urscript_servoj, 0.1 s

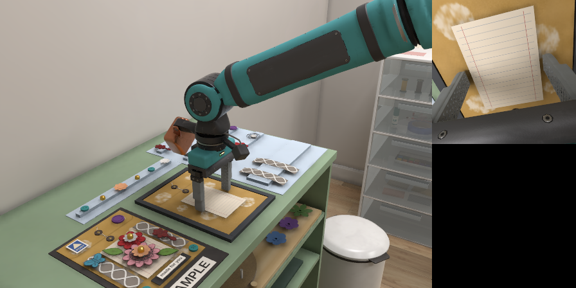R joints 4 -1 118 0 63 8, 607 -34 15, 0 0 -100, 19 98 0, 90. Camera 290 671 494, 36 -83 -42, -92 -39 -2
servoj([0.0614, -0.0185, 2.0533, 0.0001, 1.1070, 0.1335])
rq_move(46)

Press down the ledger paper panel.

servoj([0.0611, -0.0206, 2.0501, 0.0001, 1.1121, 0.1337])
